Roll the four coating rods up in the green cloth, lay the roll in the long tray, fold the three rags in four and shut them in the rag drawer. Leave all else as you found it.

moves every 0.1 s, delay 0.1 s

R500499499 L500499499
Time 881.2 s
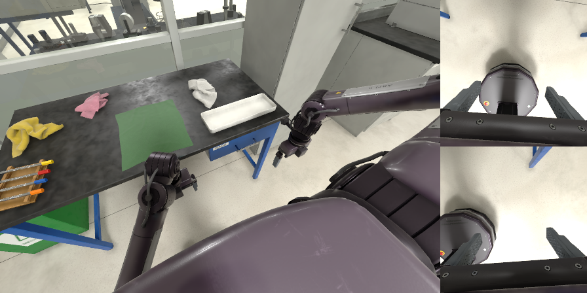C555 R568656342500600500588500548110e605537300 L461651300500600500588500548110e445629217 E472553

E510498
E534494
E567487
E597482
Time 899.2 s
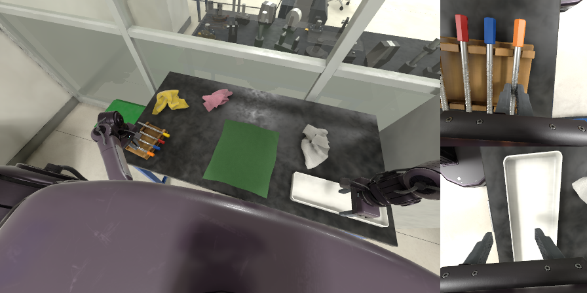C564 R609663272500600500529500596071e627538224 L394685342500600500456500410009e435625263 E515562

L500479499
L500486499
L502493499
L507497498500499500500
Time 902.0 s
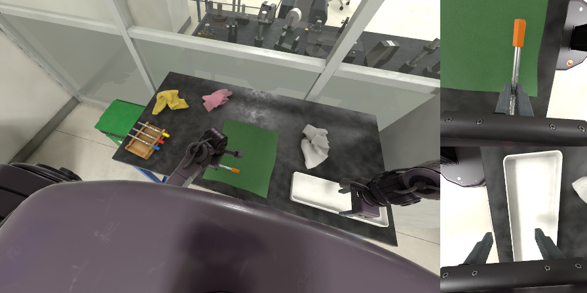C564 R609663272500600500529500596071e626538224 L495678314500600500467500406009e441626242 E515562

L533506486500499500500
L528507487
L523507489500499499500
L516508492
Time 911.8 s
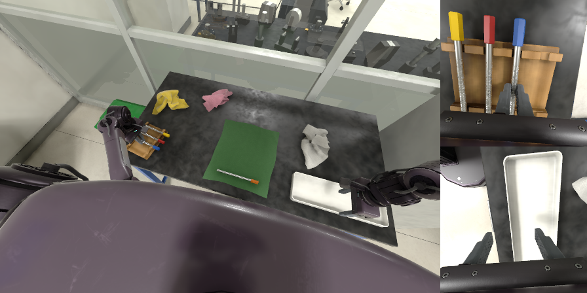C564 R609663272500600500529500596071e627538224 L398688351500600500457500410009e431623269 E515562

hold
hold
hold
Le495498503
Le491497504
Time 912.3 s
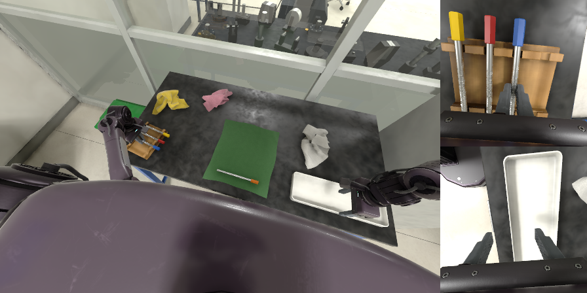C564 R609663272500600500529500596071e627538224 L398689351500600500457500410009e431623269 E515562

Le489496505
Le488496505
Le487495506
L499498499e489495505
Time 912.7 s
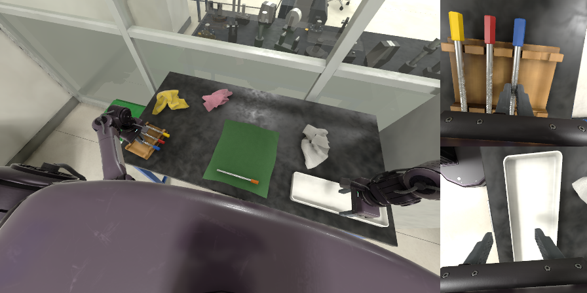C564 R609663272500600500529500596071e627538224 L398688351500600500457500410009e425621271 E515562

L499496499
L500490500
L500483500
L500480499
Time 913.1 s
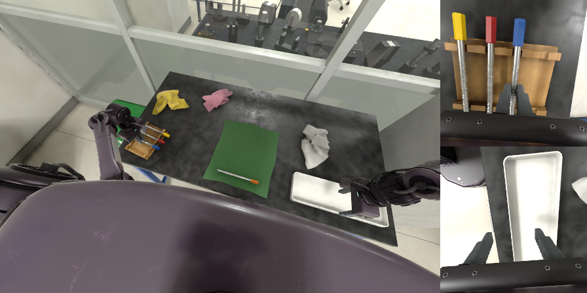C564 R609663272500600500529500596071e627538224 L398686351500600500457500410009e425620271 E515562

L501482499500497499500
L503485500501493498500
L506489500502488498500
L510491499502484498500
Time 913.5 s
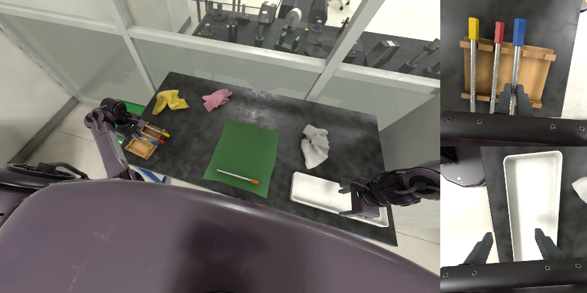C564 R609663272500600500529500596071e627538224 L399679351502600502464502407009e430621274 E515562

L514492498502482497500
L518493497503482497500
L521493497503483497500
L523493496502483497500
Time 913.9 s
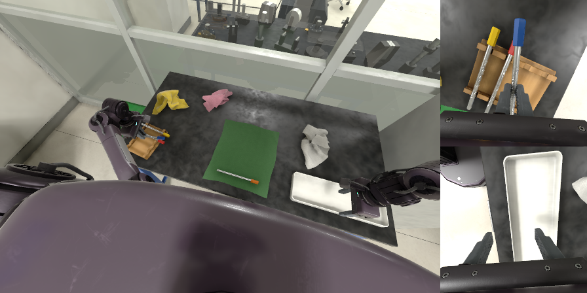C564 R609663272500600500529500596071e627538224 L406676350505600507490507401009e439623271 E515562

L526494496502483497500
L528496495503483497500
L529496495503483497500
L529496494503483497500
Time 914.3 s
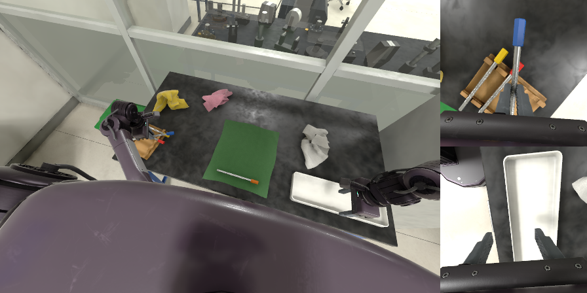C564 R609663272500600500529500596071e627538224 L419673349507599513521511403009e450625263 E515562

L530496494503483497500
L530497494502483496500
L529497494502483496500
L528498495503483497500
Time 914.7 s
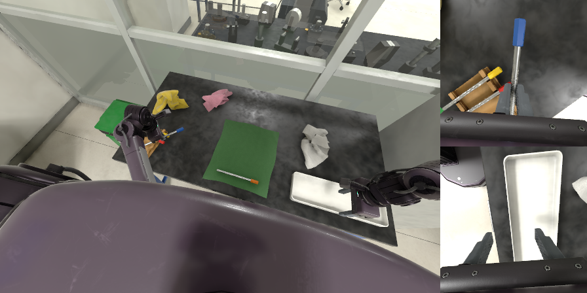C564 R609663272500600500529500596071e627538224 L431672347507598518544513411009e453626255 E515562

L526499495503483497500
L524499493502483497500
L523499493501483496500
L522499493500484496500
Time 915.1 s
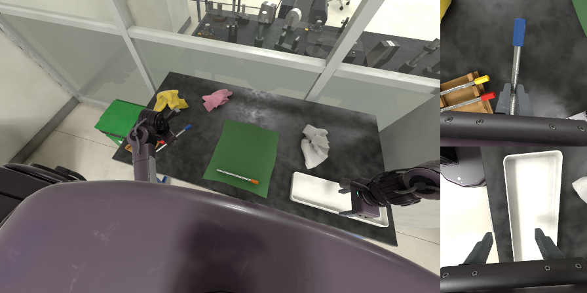C564 R609663272500600500529500596071e626538224 L445672344506597523569513429009e450626243 E515562

L522500493499484495500
L522501493499483495500
L522500493499483496500
L521500492499483496500
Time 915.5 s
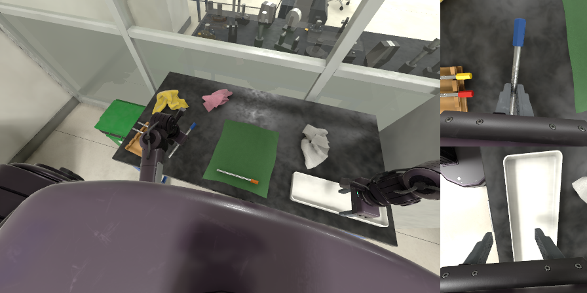C564 R609663272500600500529500596071e626538224 L454672342506597523584508446009e448626240 E515562

L522500491499483495500
L522500492499483495500
L522501492499483495500
L522501491499484496500
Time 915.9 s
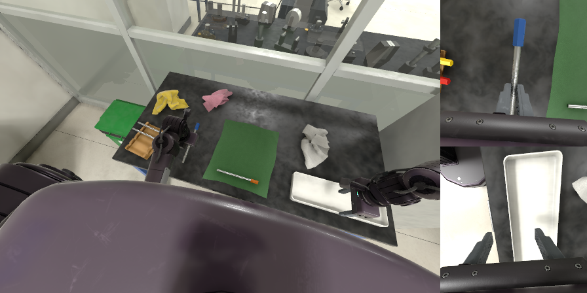C564 R609663272500600500529500596071e626538224 L465672338506597523596500474009e442626237 E515562

L522501491499484496500
L521501492499483496500
L521501491499483495500
L522501491499483495500
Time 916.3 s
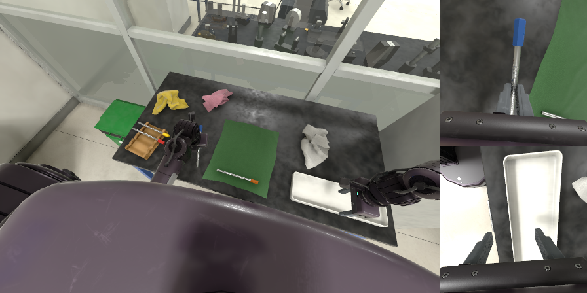C564 R609663272500600500529500596071e626538224 L474673335506597523600495496009e438626238 E515562

L522501491499483496500
L522501491499483496500
L521502490498483496500
L522502489497483497500
